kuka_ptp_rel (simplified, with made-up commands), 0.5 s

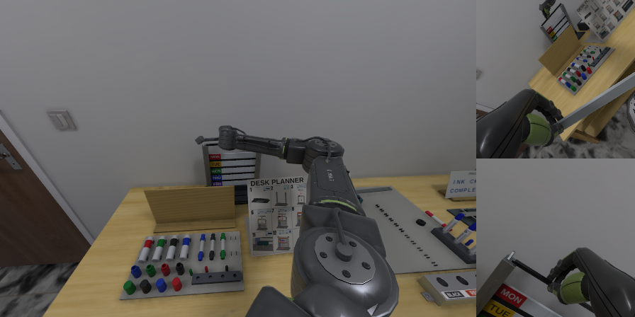R joints 84 77 -86 90 21 -62 81, 563 -608 315, 36 -40 -84, 57 -62 54, 0, tips 15 41 124, 24 54 125, 6 54 125, -10 43 56, -22 42 51. L joints 85 65 -71 113 105 -69 -18, 429 203 313, -1 0 -100, -42 91 1, 0, tips 15 -41 124, 24 -54 125, 7 -54 125, -10 -43 56, -22 -42 51. Torso joints 464. Base. Head -53 32. Camera 77 -73 675, 51 -68 -53, -80 -60 0

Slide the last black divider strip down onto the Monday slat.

R: PTP_REL {A1 -0.78, A2 -0.59, A3 0.13, A4 -0.50, A5 -0.05, A6 0.23, A7 1.90}
R: GRIP(0.2)
